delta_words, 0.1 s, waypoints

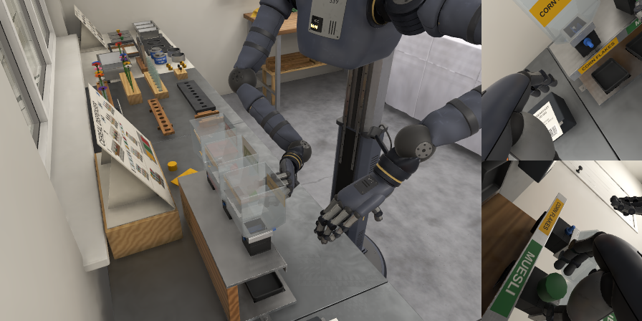R 15 627 768, -91 -1 -42, 42 0 -91, 44, tips 15 17 124, 24 76 125, 6 76 126, -10 41 59, -22 41 54. L 207 576 586, 0 100 0, 96 0 27, 96, tips 15 23 117, 22 -117 118, 4 -118 118, -12 -118 115, -28 -115 95. Base. Camera 819, -3 56 83, 100 5 0

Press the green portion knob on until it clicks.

R right 18 up 7 near 16 tipright 1 open 1t500499500i500501500m501500500r500500505l501499505 L right 0 cw 1t501501499r499500500l500500500 B500500500
